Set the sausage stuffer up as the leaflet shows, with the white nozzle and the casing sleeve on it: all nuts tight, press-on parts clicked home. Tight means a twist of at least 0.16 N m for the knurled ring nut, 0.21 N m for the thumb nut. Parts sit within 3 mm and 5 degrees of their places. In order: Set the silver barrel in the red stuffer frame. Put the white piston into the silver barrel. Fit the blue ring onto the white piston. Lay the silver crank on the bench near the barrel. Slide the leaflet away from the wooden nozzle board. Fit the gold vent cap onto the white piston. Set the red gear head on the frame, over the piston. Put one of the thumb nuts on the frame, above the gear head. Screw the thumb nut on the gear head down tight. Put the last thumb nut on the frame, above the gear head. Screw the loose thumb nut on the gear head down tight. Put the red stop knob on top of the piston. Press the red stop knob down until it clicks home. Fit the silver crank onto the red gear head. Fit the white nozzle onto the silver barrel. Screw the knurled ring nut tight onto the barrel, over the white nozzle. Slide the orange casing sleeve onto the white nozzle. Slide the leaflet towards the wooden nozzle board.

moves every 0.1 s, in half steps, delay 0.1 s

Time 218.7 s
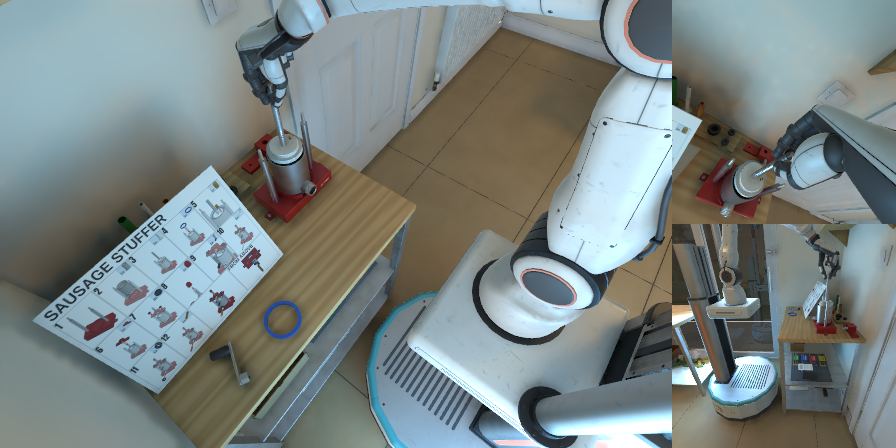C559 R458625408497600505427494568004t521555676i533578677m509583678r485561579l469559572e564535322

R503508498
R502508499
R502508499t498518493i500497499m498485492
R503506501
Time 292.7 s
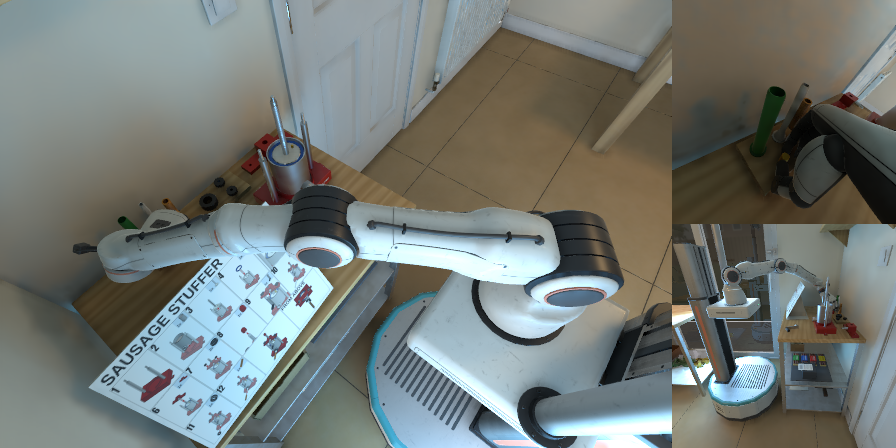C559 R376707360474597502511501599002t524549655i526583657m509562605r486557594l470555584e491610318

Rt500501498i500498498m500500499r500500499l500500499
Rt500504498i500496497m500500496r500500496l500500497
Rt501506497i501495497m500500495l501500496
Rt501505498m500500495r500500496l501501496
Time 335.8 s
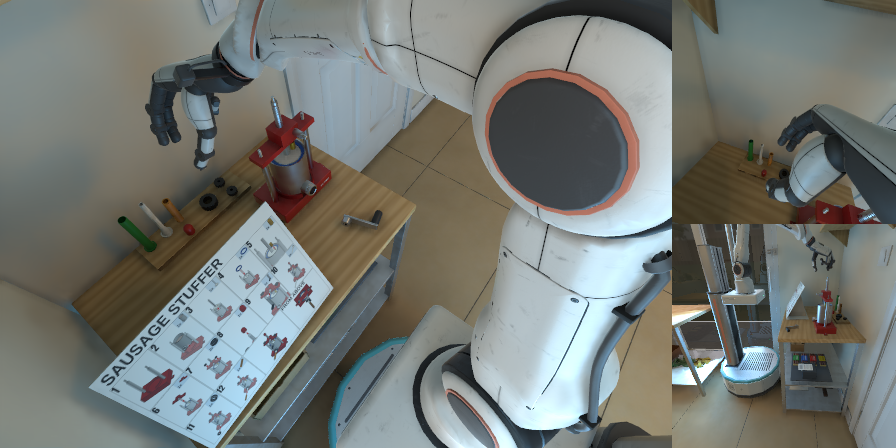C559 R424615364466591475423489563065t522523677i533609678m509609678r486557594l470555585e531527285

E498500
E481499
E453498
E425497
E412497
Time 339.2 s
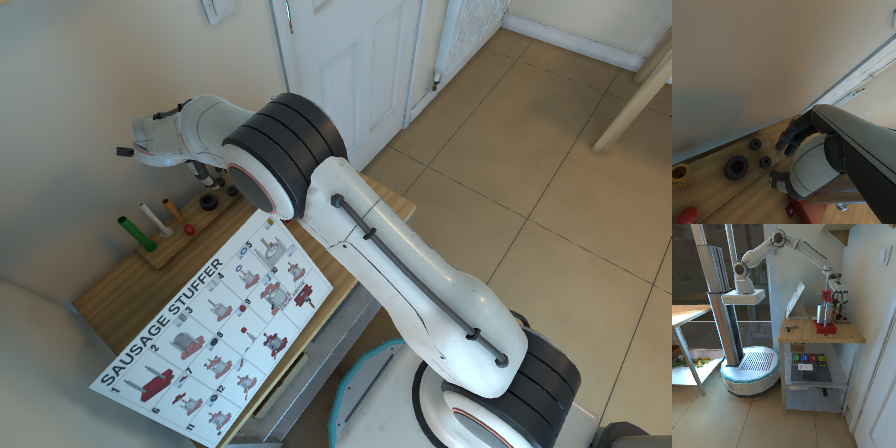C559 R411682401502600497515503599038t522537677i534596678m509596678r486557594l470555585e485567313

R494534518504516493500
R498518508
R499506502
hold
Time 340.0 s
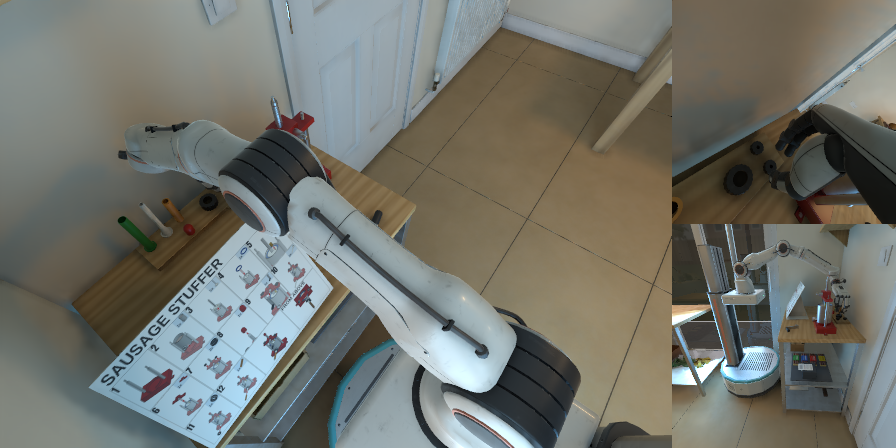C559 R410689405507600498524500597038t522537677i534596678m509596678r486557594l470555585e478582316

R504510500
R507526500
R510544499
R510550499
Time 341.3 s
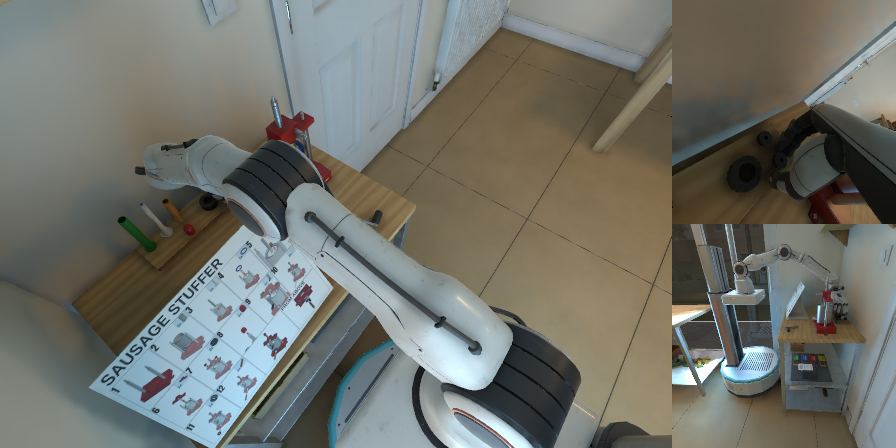C559 R412702405507600498525500597038t522537677i534596678m509596678r486557594l470555585e477588318

R501498498
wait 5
R501498498
R498498496
hold
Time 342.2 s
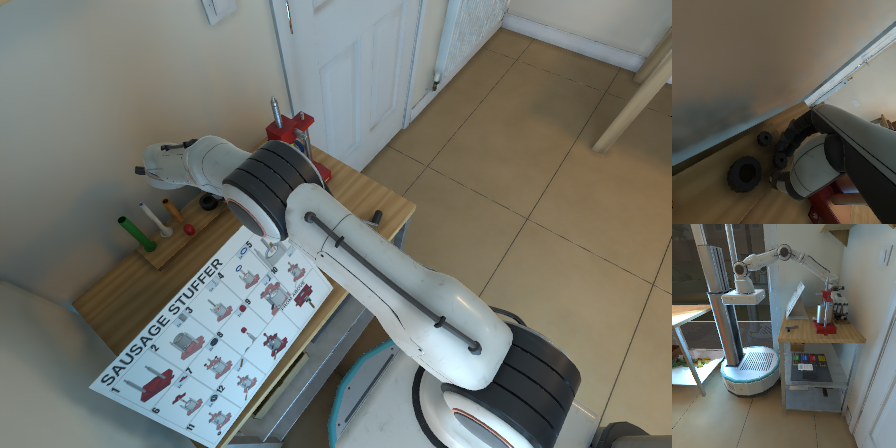C559 R411702405507600498525500597038t522537677i534596678m509596678r486557594l470555585e477588318

hold
hold
Rt500506500i500496500m500495500
hold
Rt500505500i500495500m500495500
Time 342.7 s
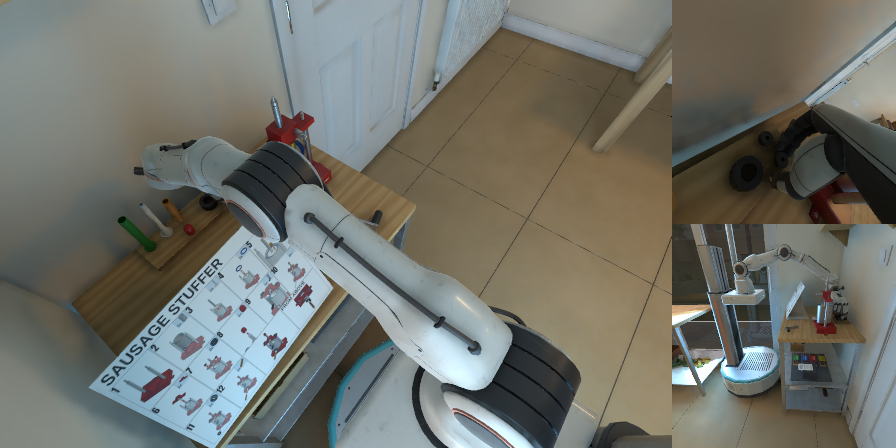C559 R411702405507600498525500597036t522538677i534595678m509595678r486557594l470555585e477589318

Rt500504500i500495500m500495500
Rt499500500i500495500m500499500
Ri500495500
Rt500502499i499500500m500498499
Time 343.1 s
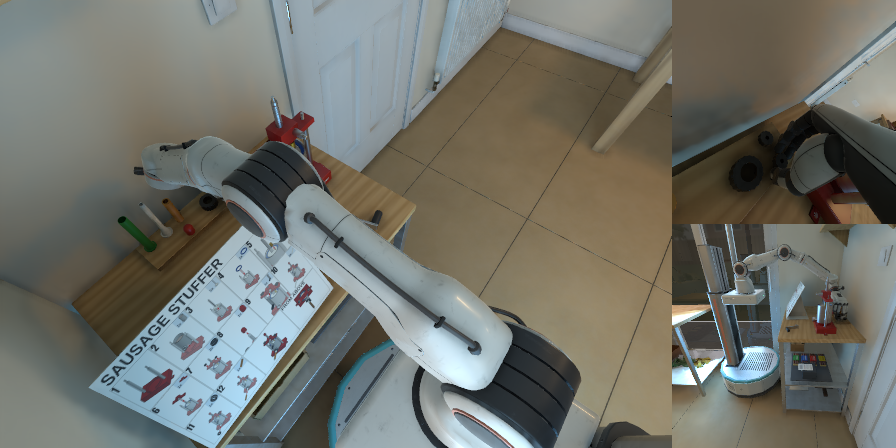C559 R411702405507600498525500597026t522542677i534589678m509590679r486557594l470555585e477589318

Rt501511497i499498499m500494498r500500498l501500499
Rt502518495i499495498m500491497r500500496l501501496
Rt502522494i499491497m500489496r500500496
Rt502520494r500500496l501501496
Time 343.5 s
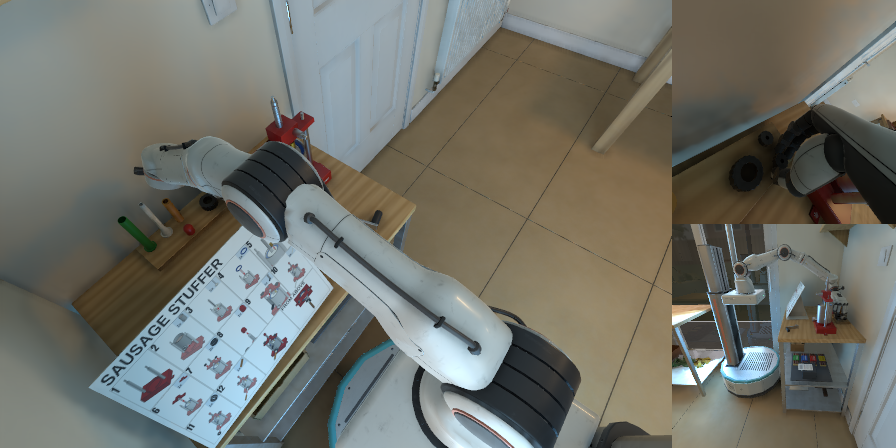C559 R411702405507600498525500597024t521544676i533588678m509590678r486557592l470556583e477589318

Rm499489496r500500496l501501496
R501492498r500501496
R501482498r500501496l500501497
R503468499t502519495r500501496l500501497
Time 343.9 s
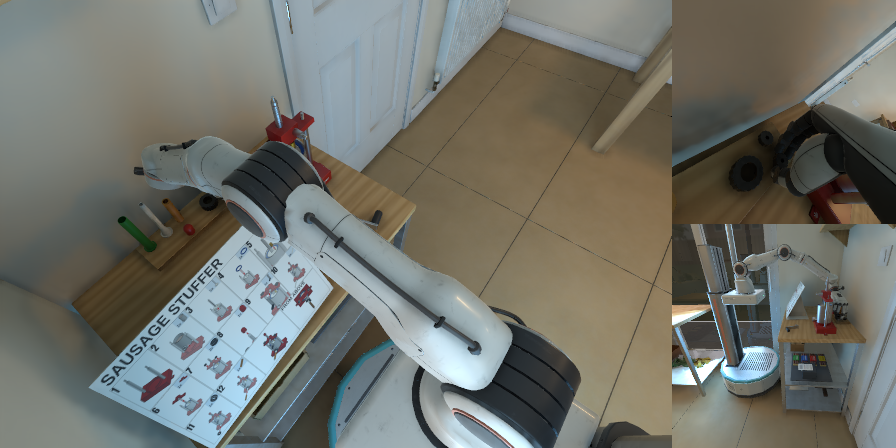C559 R411702405507600498525500597023t522545676i534588678m509590678r486557586l470557578e477588318

R503458499
R503464499r499501496l500501497
R503482499
hold
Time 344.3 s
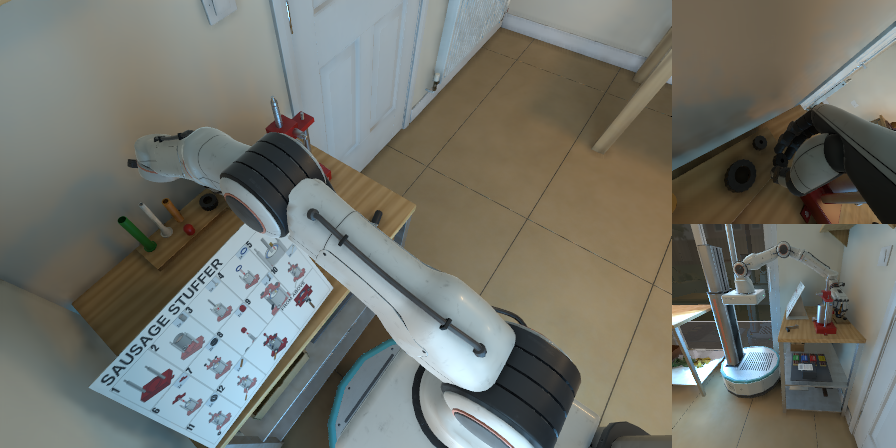C559 R411695405506600498525500597023t522545676i534588678m508590678r486558582l470558574e478584317

Rr500502499l500501499
hold
R505486499499496502500
R513468498497486501500
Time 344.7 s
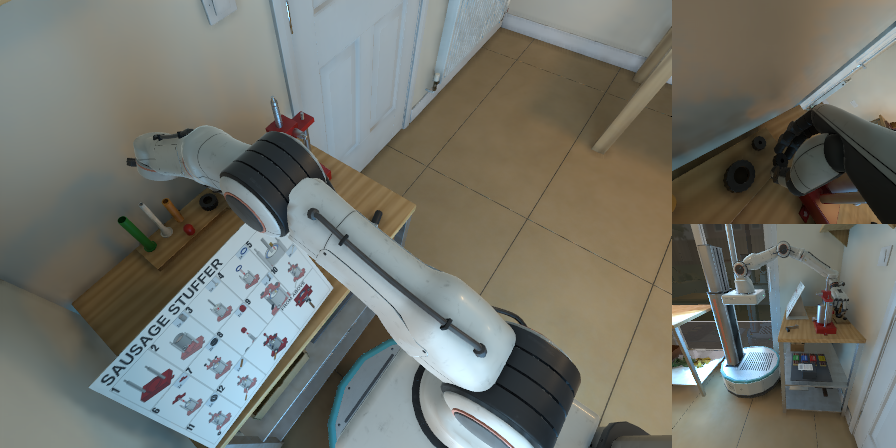C559 R411694405507600498525500597023t522545676i534588678m508590678r486560580l469560572e478584317

R523440500497474501500
R535418500495464501500
R542400499493458500500
R543396497493454500500
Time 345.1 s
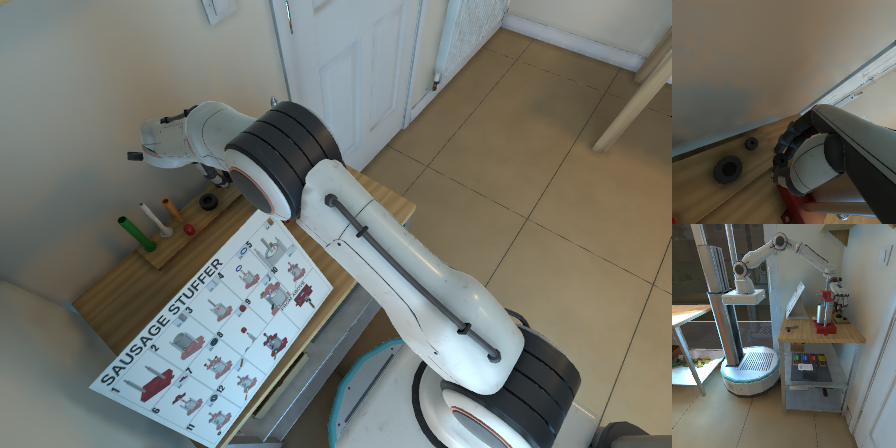C559 R414686404507600497511502599023t522545676i534588678m508590678r486560580l469560572e485569315

R542392499493452500500
R542394499493454500500
R540402498493458500500
R538408499491460499500
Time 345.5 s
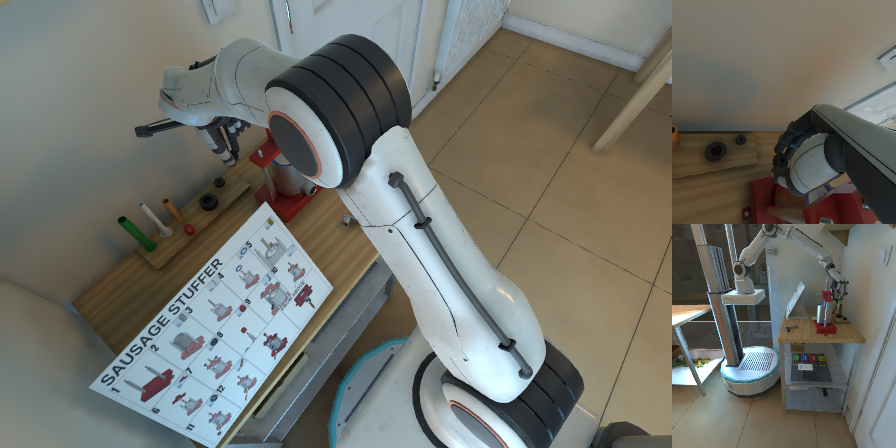C559 R424661404508600496472506596023t522545676i534588678m508590678r486560580l469560572e500551311

R536420498493458500500
R534436494494458503500
R532458489495458504500
R528480484500456504500
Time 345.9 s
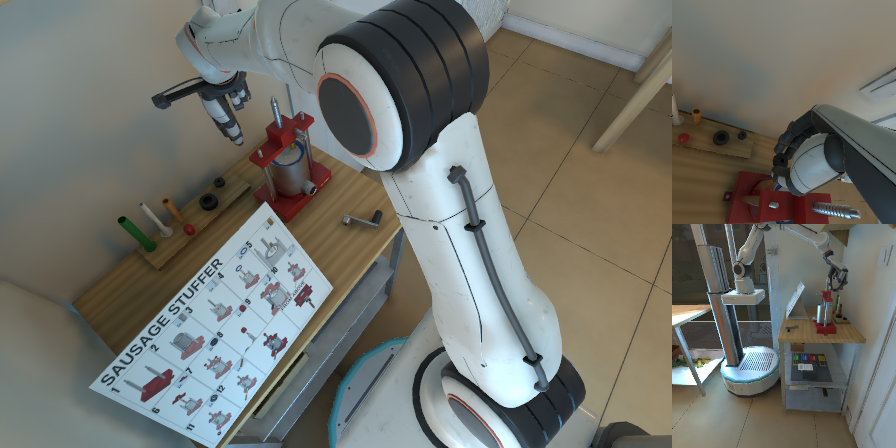C559 R432644404510599495444509582023t522545676i534588678m508590678r486560580l469560572e511542307

R525496480501456505500
R525502480501458505500
R524504482501460505500
R523504481500460507500
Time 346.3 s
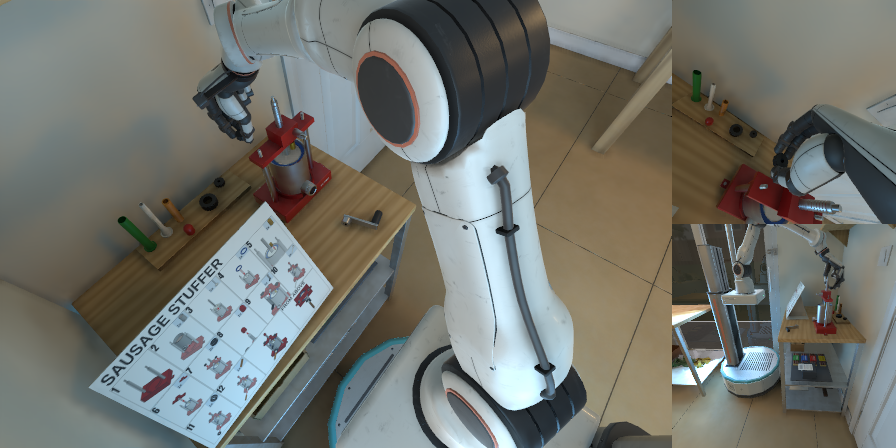C559 R438642400508600500420506560023t522545676i534588678m508590678r486560580l469560572e517538306

R525504480500456507500
R526504478501454505500
R525504480501456505500
R521504484500462504500
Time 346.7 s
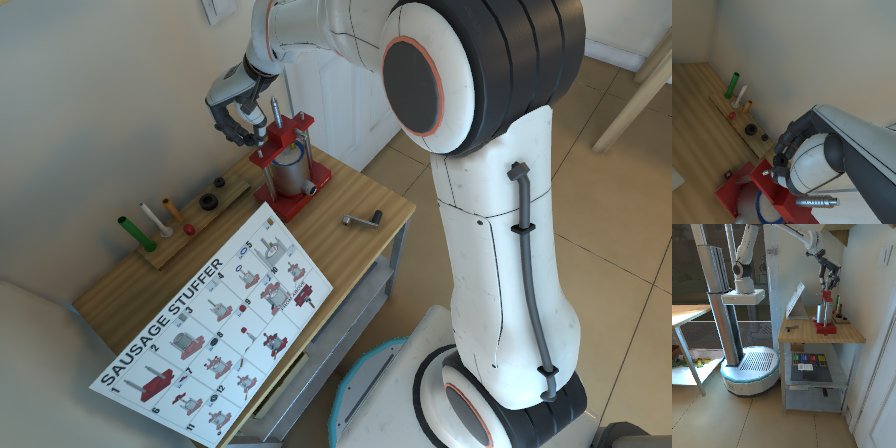C559 R442643397504600505406502535023t522545676i534588678m508590678r486560580l469560572e522537306

R513502489500474504500
R506500494498488503500
hold
hold
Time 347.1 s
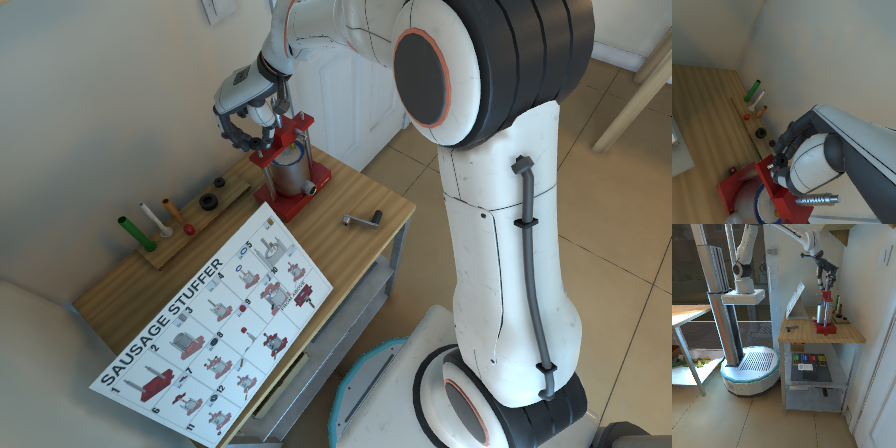C559 R445644395500600508401499512023t522545676i534588678m508590678r486560580l469560572e523538308

hold
hold
Rt501519494i498491497r499501499
R504502498503500506500
R507504495505500515500
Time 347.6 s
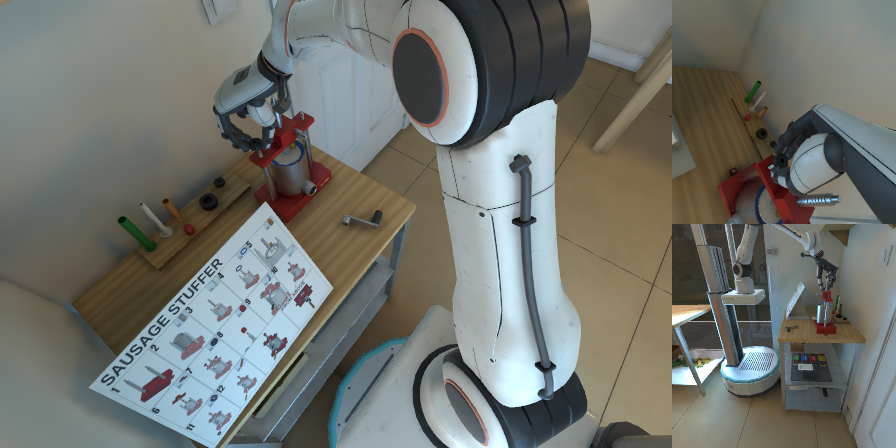C559 R445644394499600506401499511022t522545676i534588678m508590678r486560580l469560572e523538308

R510506494506500517500
R507506495507500516500
R505508496506500513500
R505508499506500510500
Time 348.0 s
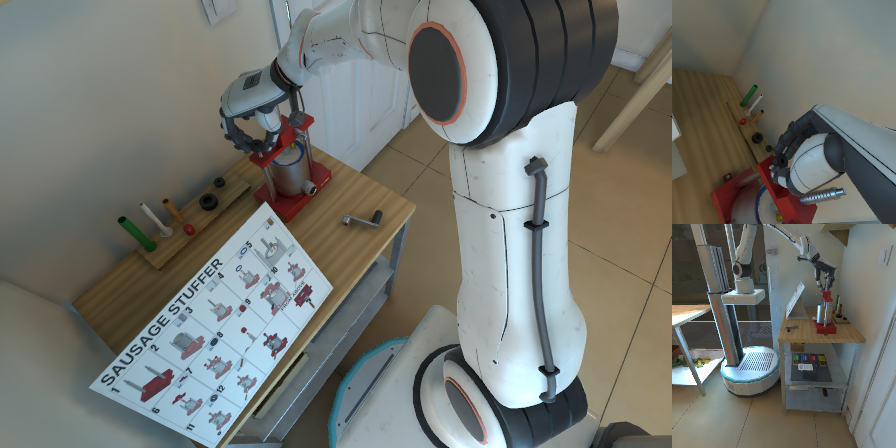C559 R446645394488599511401487511023t521545676i533588677m508590678r485561579l469560572e526537307

R501498498499500497500
hold
hold
hold
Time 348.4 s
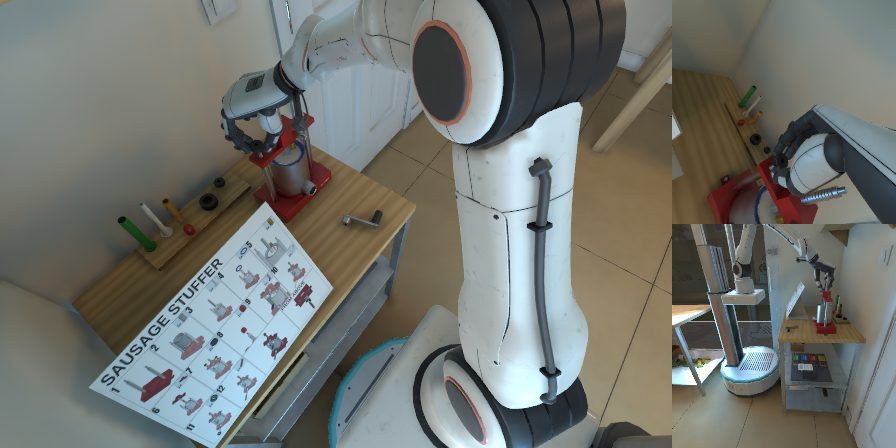C559 R446645394487598512402485511022t521545676i533588677m508590678r485561579l469560572e526536307

hold
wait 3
R501500498
R503502499
hold
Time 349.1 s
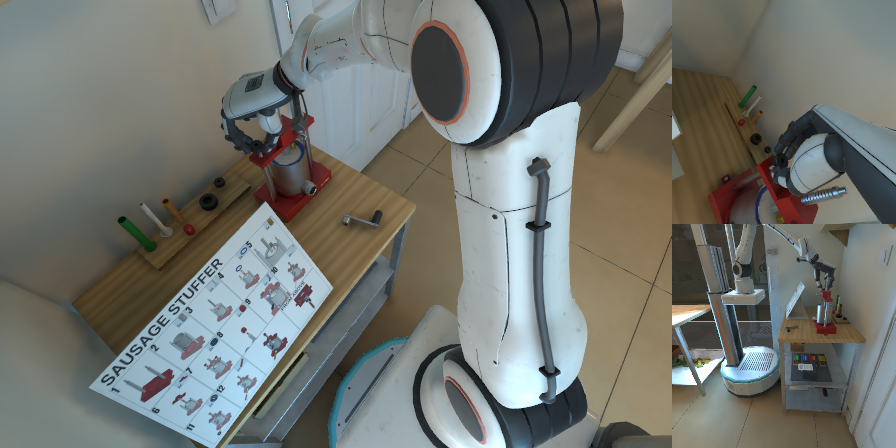C559 R446645394487598512402486511022t521545676i533588677m508590678r485561579l469560572e526536307

R501498498t501518495m500488495
hold
hold
hold
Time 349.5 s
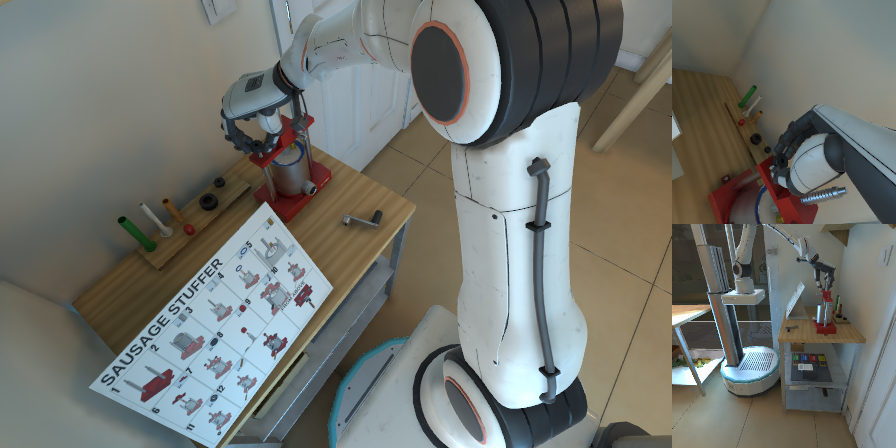C559 R446645394487598512402486511023t521545676i533588677m509589678r485561579l469560572e526536307

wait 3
R504496498
R505494496
R506496494502500501500
R506500494
R504504498502500501500
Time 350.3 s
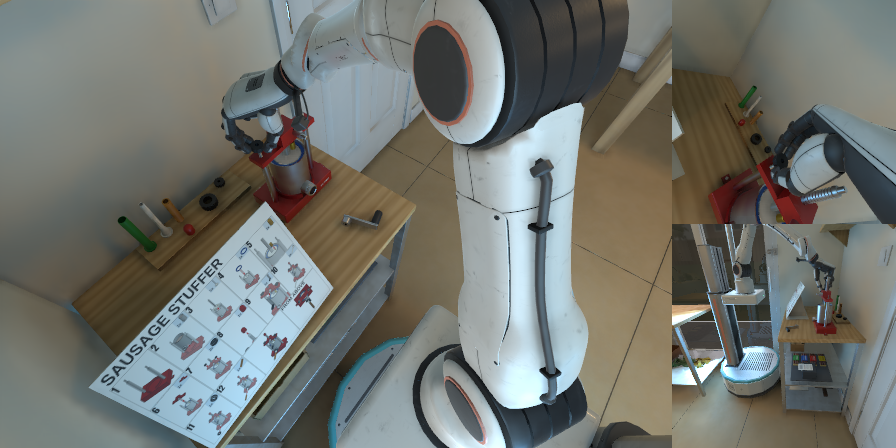C559 R447645394487598512402486511023t521545677i533588677m509589678r485561579l469560572e526536306

R501506498
R501508498
R502508497
R502508497
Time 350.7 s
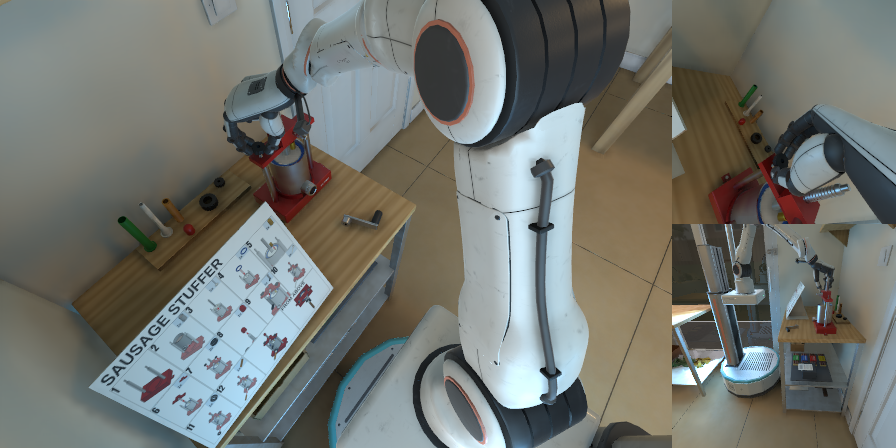C559 R447647394487598513402485511023t521545677i533588677m509589678r485561579l469560572e526536306

R502510497
R502496497
hold
hold
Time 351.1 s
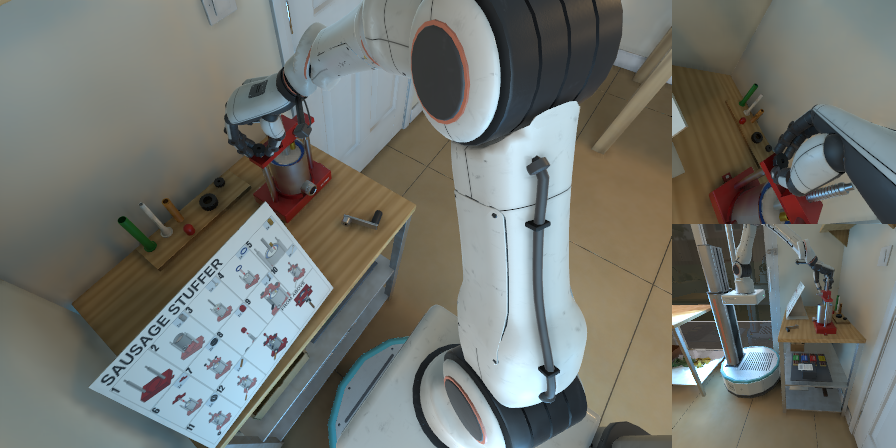C559 R447648394487598513402485511023t521545676i533588677m509589678r485561579l469560572e526536307

hold
hold
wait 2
R499502497
R499504497
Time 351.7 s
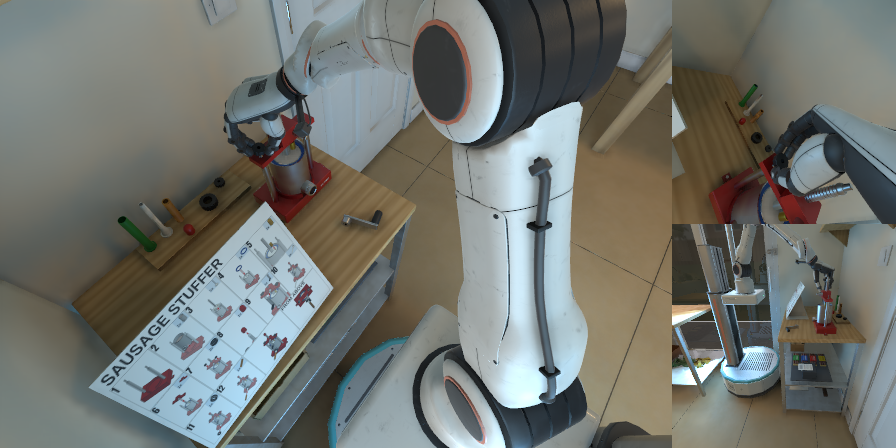C559 R447647394487598513402485511023t521545677i533587677m509589678r485561579l469560572e526536306

R500506496
R502506497501500498500
R501498498500500500500
hold
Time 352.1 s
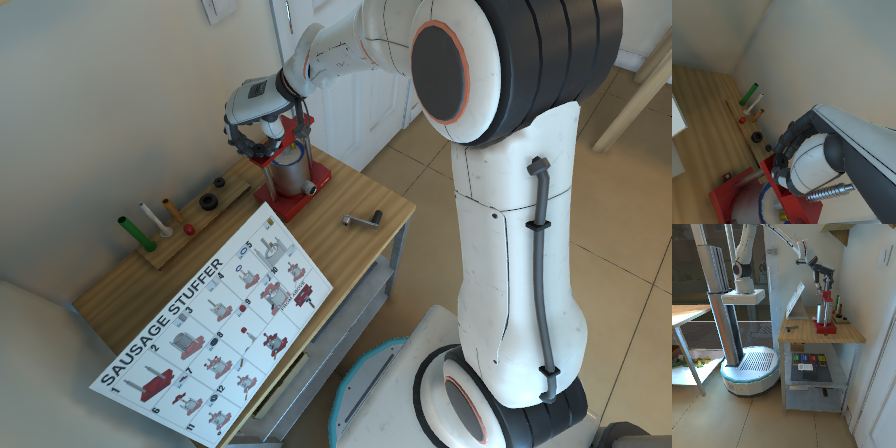C559 R447648394487598513402486511023t520545676i533587677m509589678r485561579l469560572e526536307

R502496497
hold
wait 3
R501498498t503519494i499492498
R501500498
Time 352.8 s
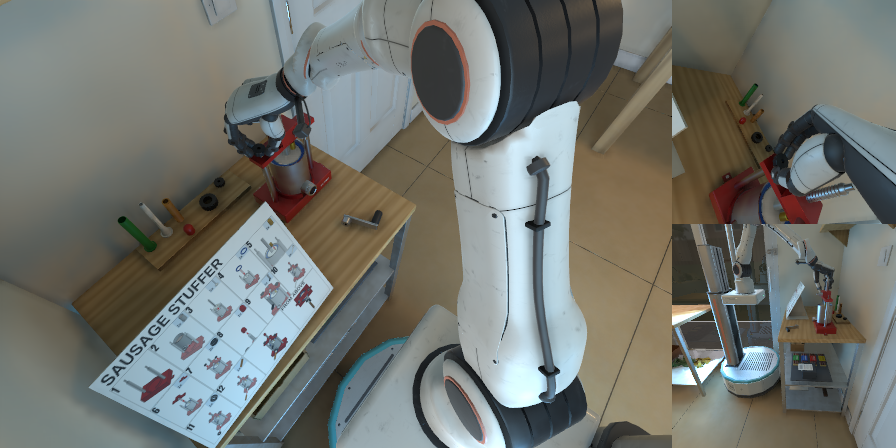C559 R447648394487598513402485511023t520545677i533587677m509589678r485561579l469560572e526536307

hold
R501502498
R501506498
R501498498
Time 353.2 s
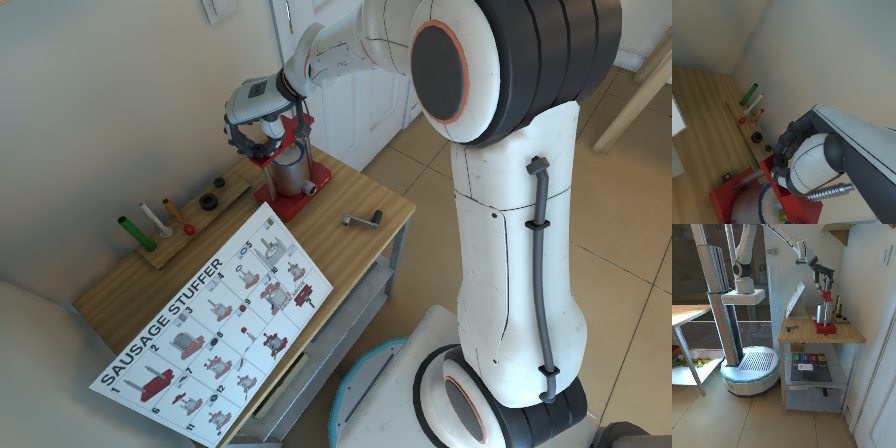C559 R447648394487598513402485511022t521545676i534587678m509589678r485561579l469560572e526537307

hold
hold
hold
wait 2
R502498497500514500500
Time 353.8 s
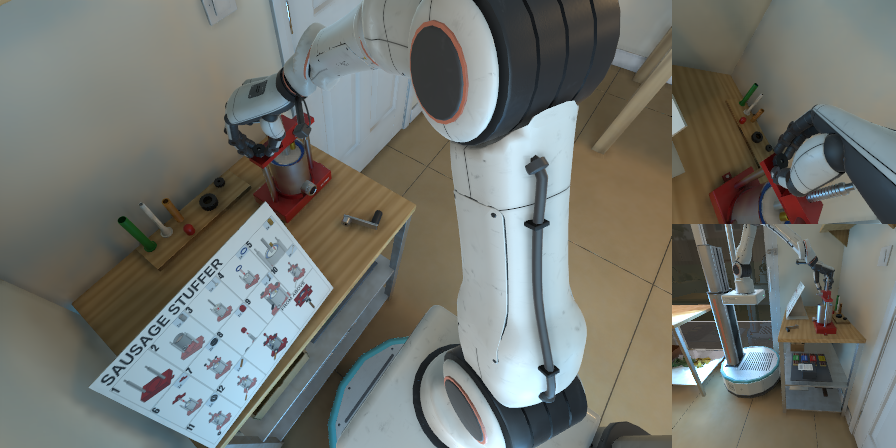C559 R447648394487598513402485511022t521545676i534587678m509589678r485561579l469560572e526537307

R500498496502526501500
R500498496503532499500
R500498496501530498500
R500498496502518501500
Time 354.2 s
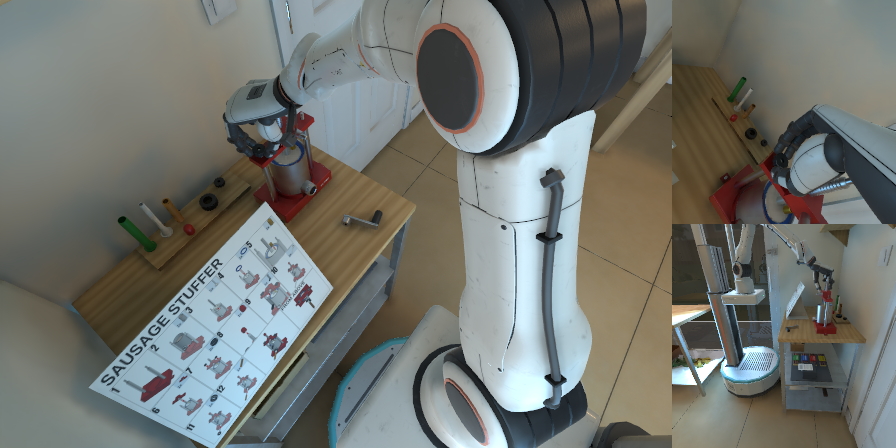C559 R447648394490598515405486529022t521545676i534587678m509589678r485561579l469560572e526535303

R502498497502508501500
hold
hold
Rt502514496i499494498m500491496
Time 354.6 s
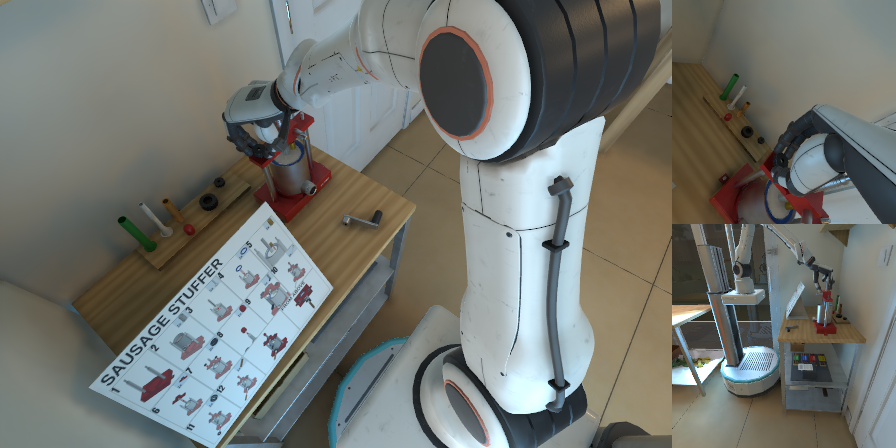C559 R447648394490598516407485535022t521545676i534588678m509590678r485561579l469560572e526533301

Rt501505499i500498499m500497499
Rt500499500i500501500m500501500
Rt500499500i500501500m500501500
Rt500498500i500501500m500501500
Rt500498500i500502500m500501500
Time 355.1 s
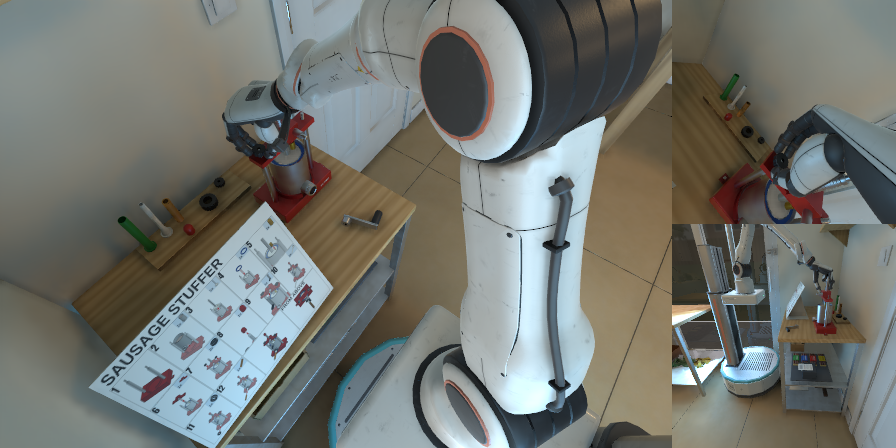C559 R447648394490598516407485534026t521544676i534589678m509592678r485561579l469560572e526533301

Rt500494500i500506500m500505499r500499502l500499502
Rm500505499r501496504l500500504
Rr500498508l501498505
Rm500500501r500499506l502497508
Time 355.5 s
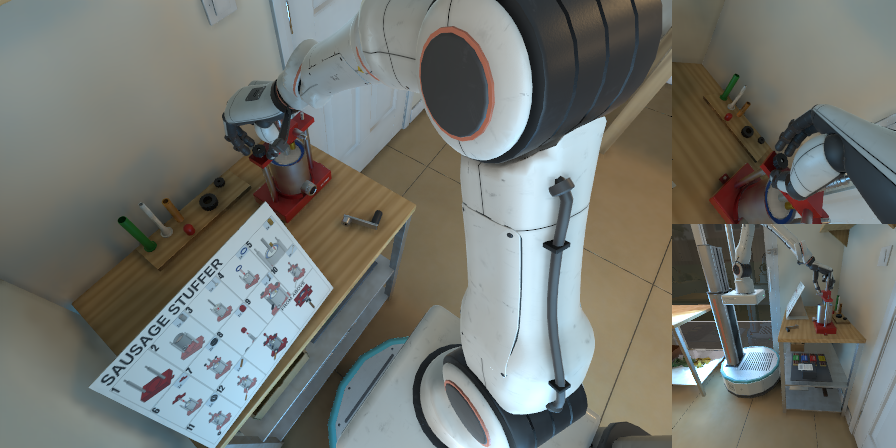C559 R447648394490598516407485534036t521538676i534595678m509596678r486559582l468559574e526533301

Ri499501500m500499500r500500504l501497506
Rm500499500r500500503l500500502
R502496497500498500500r500500503l500500502
R505496487495486493500r500500503
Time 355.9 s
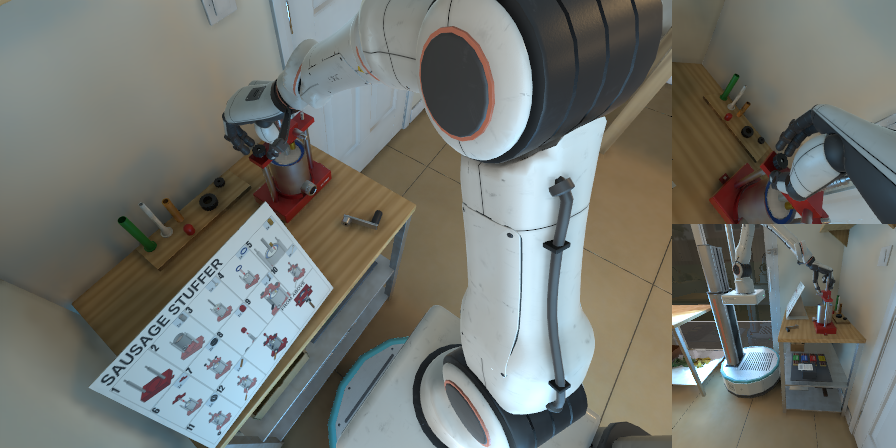C559 R447648394490598516407485534038t521537676i533596678m509596678r486558589l469557581e526533301

R510496476492474486500r500500503
R514498471489468482500r500500503l501499501
R517500475489470482500l501499501
R516502516494482487500m500493498l501499501
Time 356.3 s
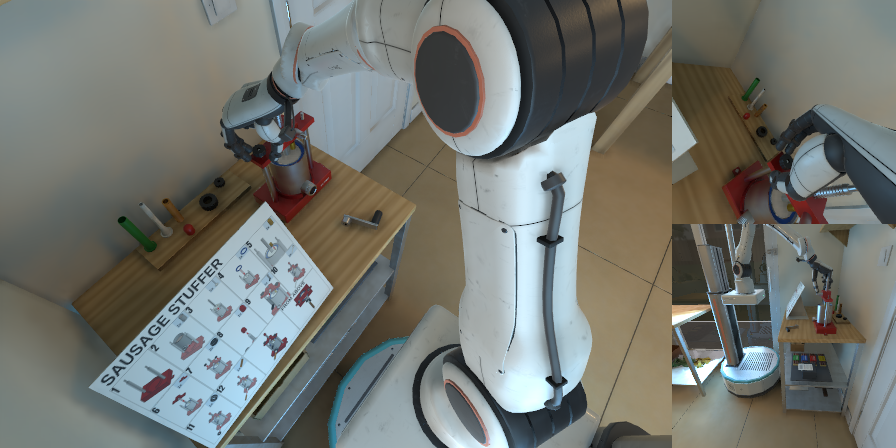C559 R448648389498599510401496516041t521537676i533596678m509603679r486557593l470556584e526534302

R510500559496494495500m500490498
R481500568m499488497
R452502546i500499500m499488497
R453500482m500498499
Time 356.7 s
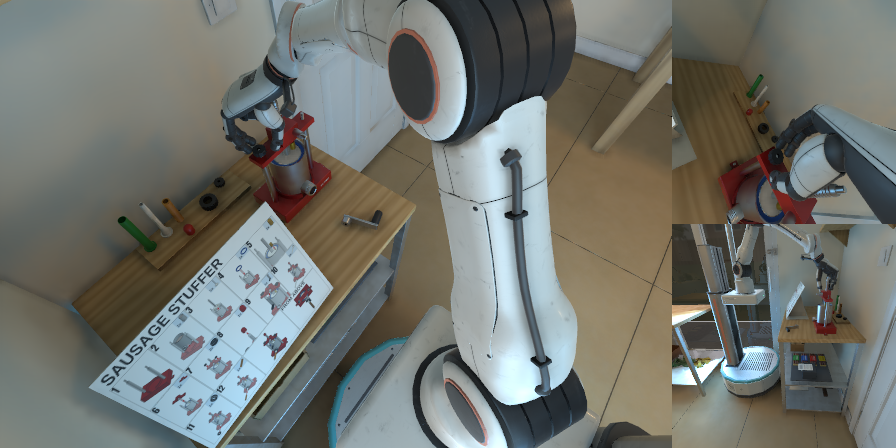C559 R446648398501600507401501510037t521537676i534597678m509594677r486557594l470555584e523540311

R480498428m500503501
R524496424t505503500m500504501
R553498461t506508500
R550498522t501502500
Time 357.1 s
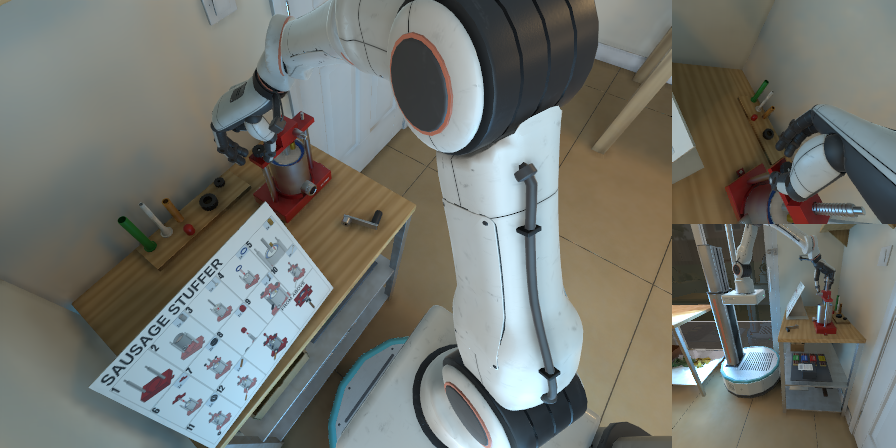C559 R446648388501600508401501511039t521536677i533596678m509595678r486557594l470555584e523537306

R521498563
R481502572t499499500m499492498
R452502546m499490498
R453500482m500498500
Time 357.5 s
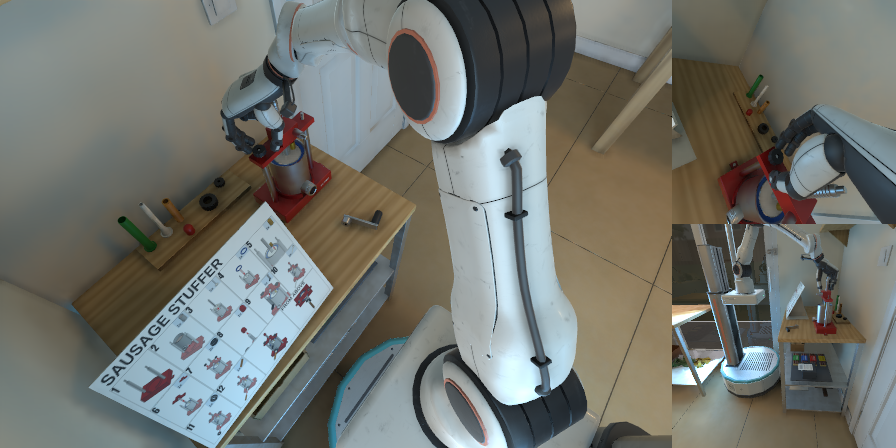C559 R446648398501600507401500510038t521537677i534597678m509596678r486557594l470555584e522540311

R480498428
R523496425m500501500
R554498462502500501500t505508499m500501500
R550498522t501502500
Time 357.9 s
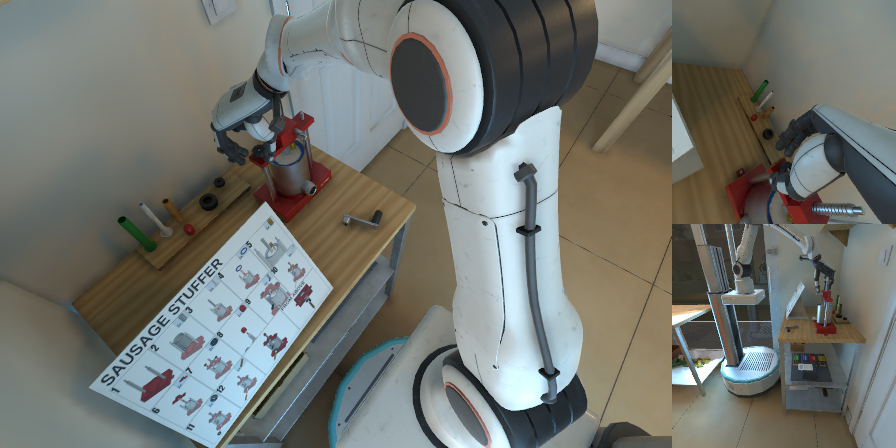C559 R446648388501600508401501511039t521536677i534596678m509595678r486557594l470555584e522537306

R521500563
R481504572m499492498
R450502545m499490498
R453500482m500498500
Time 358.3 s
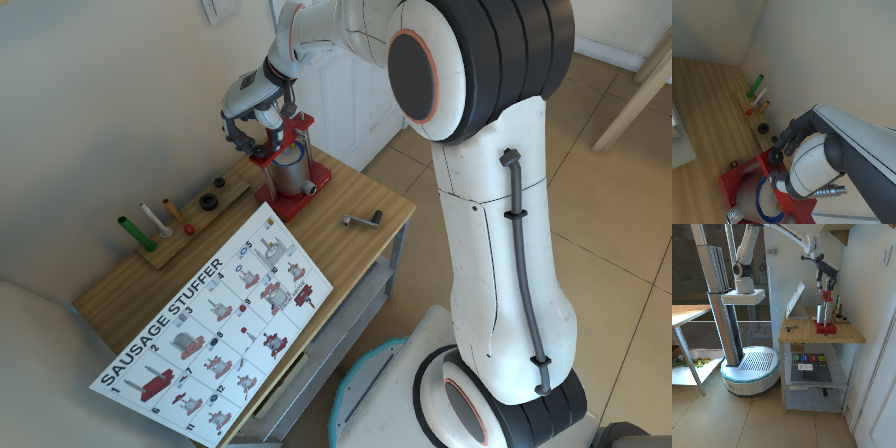C559 R446648398501600507401500510039t522537677i534597678m509596678r486557594l470555584e522540311

R481498429
R523496425m500501500
R554496459t505508499m500501500
R550498522t501502499
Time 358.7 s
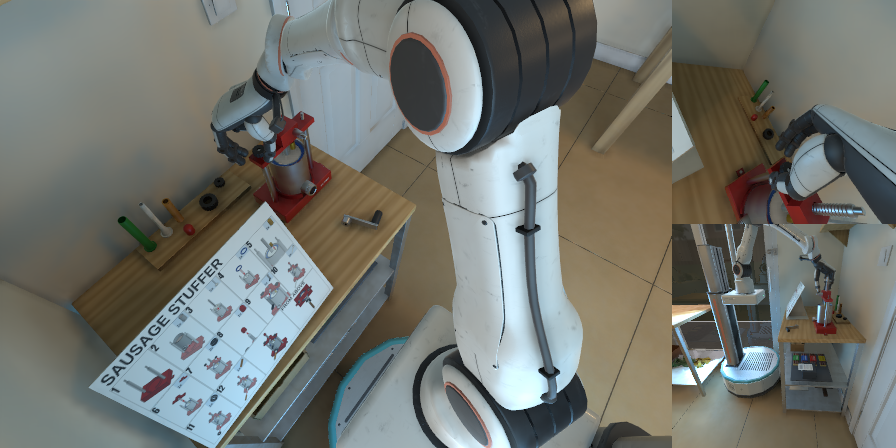C559 R446648388502600508401501511039t521536677i534596678m509595678r486557594l470555584e522537306

R521500563
R481504572m499492498
R452502546m499490497
R453500482t500499500m500498499
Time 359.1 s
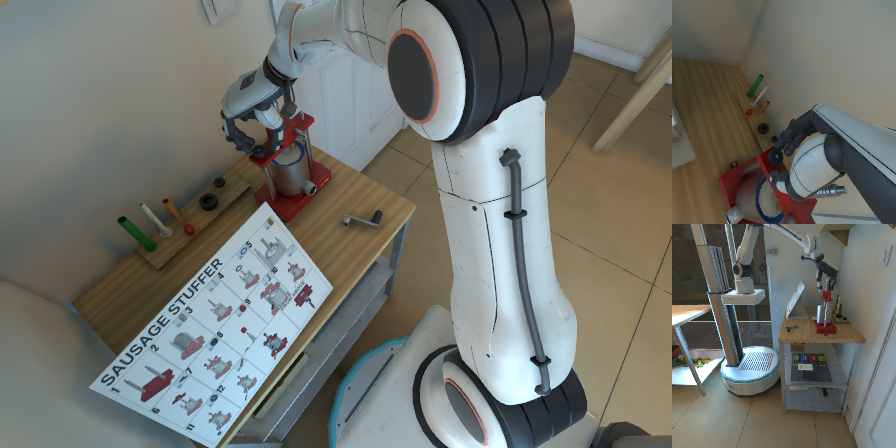C559 R446648398501600507401500510038t522537676i534597678m509596678r486557594l470555584e522540311

R480498428
R523496425t504504500m500501501
R554498459t505508500
R550498522t501502500m500501500
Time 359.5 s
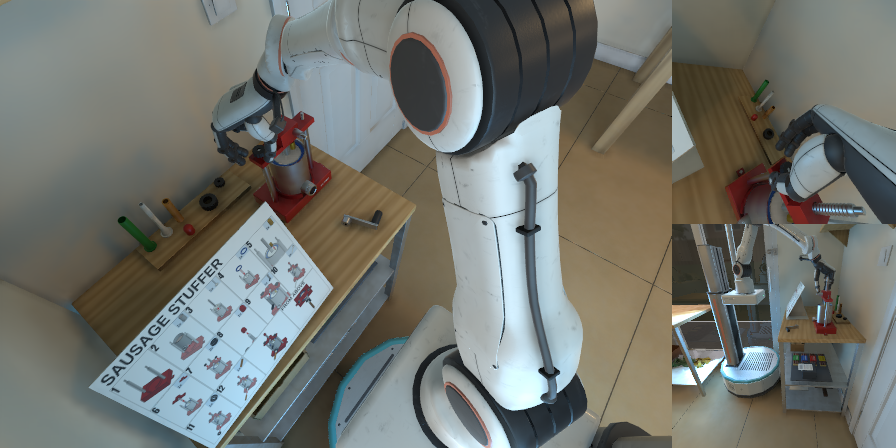C559 R446648388501600508401501511039t521536677i534596678m509596678r486557594l470555584e522537306

R528500560
R513502556t499499500m499492498
R511502525m499489497
Ri498493499m499492498
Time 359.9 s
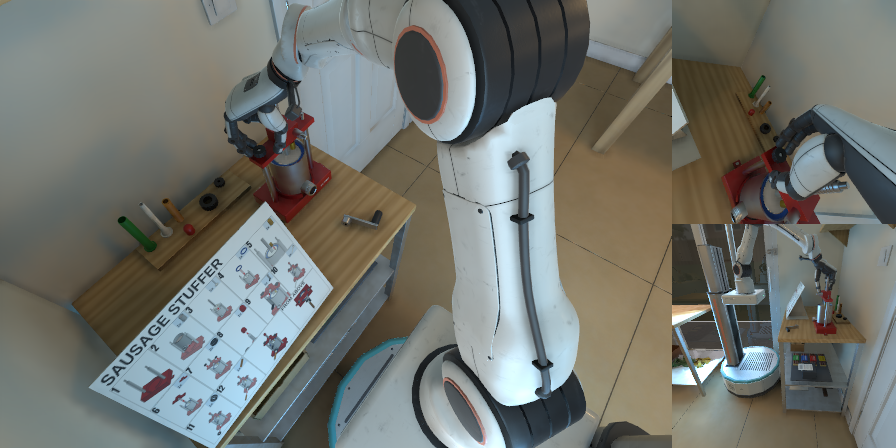C559 R450648396501600507400500510043t522537677i535603679m509599678r486557594l470555584e524538309

Ri498490498
Ri498488498m500493498
R499502509i498486498
R475504527501502498500i497484497
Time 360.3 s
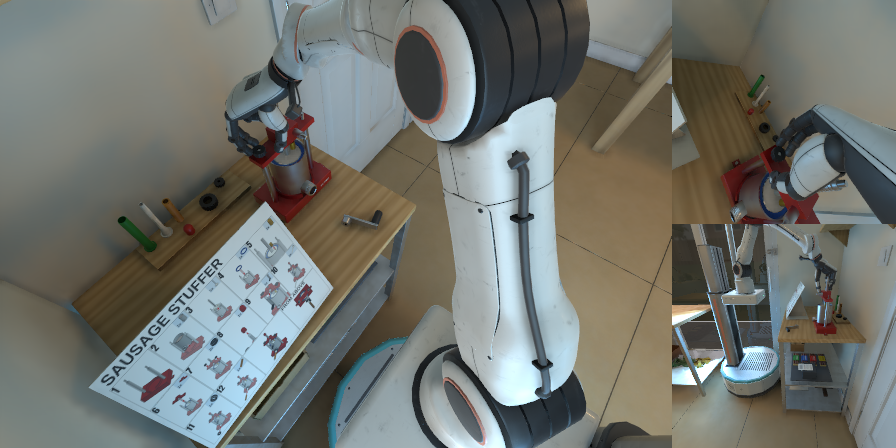C559 R450648396501600507401500511042t521537677i535604679m509596678r486557594l470555584e524539310

R455504525502504497500i497484497
R461504475m500503501
R489498427i501503501m500504502
R533496431t503502500i501507502
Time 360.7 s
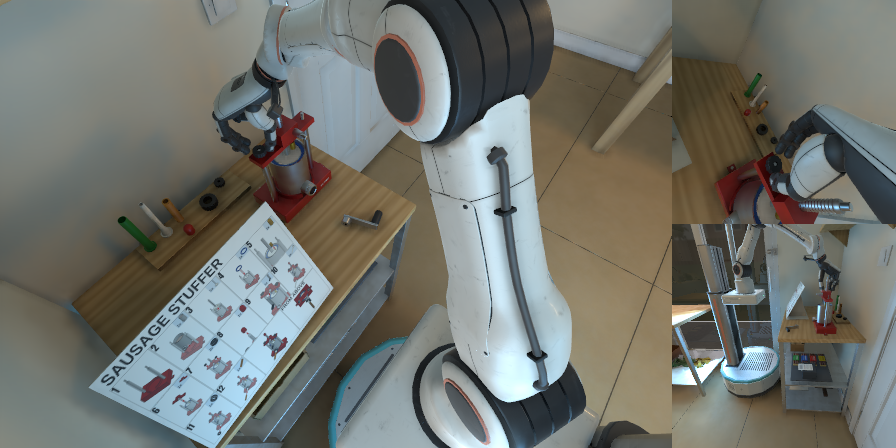C559 R443649395503600507401502512037t518533677i532588676m509593677r486557594l470555584e520541311

R556496475i501507501m500502500
R546498532499500502500m500501500
R516502567
R477504570m499486497
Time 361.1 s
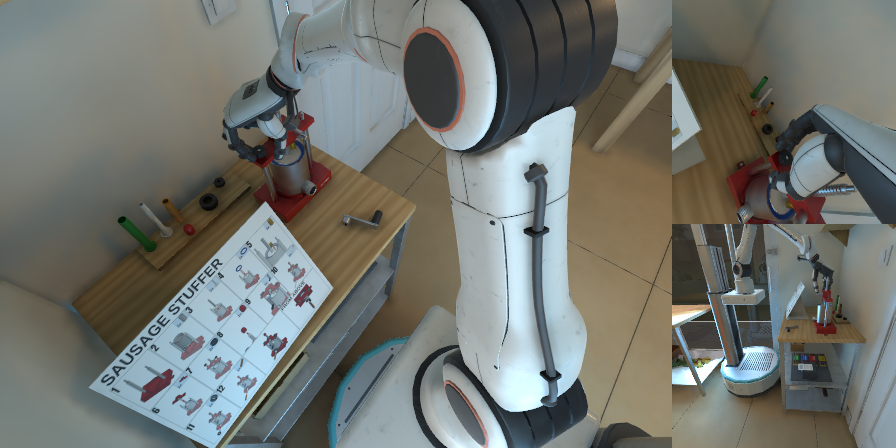C559 R450648393501600508401500511045t522536677i534597678m510607680r486557594l470555584e525536306

R454502538m499489497
R457502470i499496500m500498499
R488498426m500502500
R531496430
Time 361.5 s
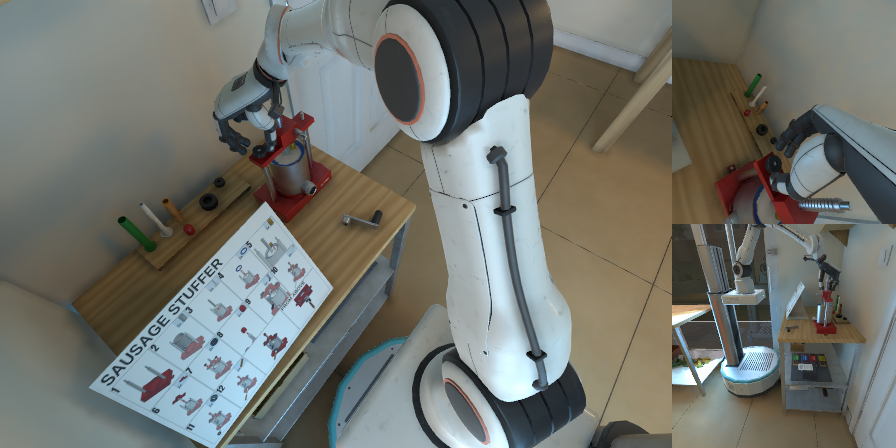C559 R443649395502600507401501512041t518533677i533596678m509594677r486557594l470555584e520541312

R557496473t502504499i500501500
R546498532t500501500
R516502567
R477504570m499486497
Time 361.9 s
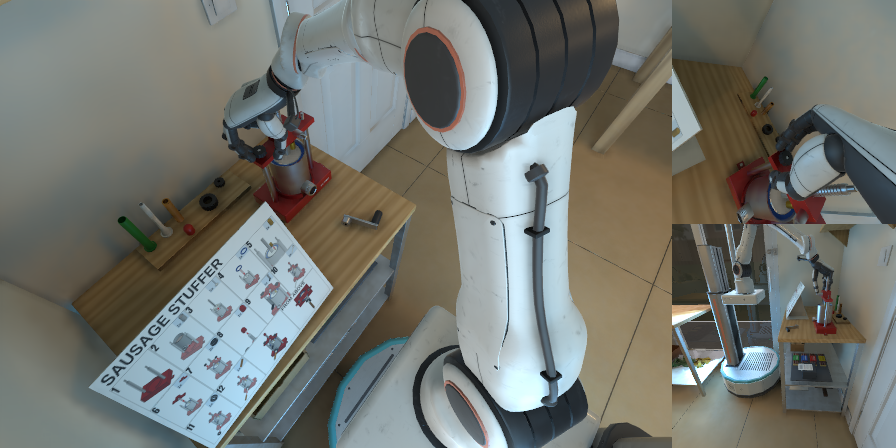C559 R450648393501600508401500511045t521537677i534598678m510607680r486557594l470555584e525536306

R454502538i499494499m499489498
R458502469m500498500
R486498425i500499500m500502501
R532496433
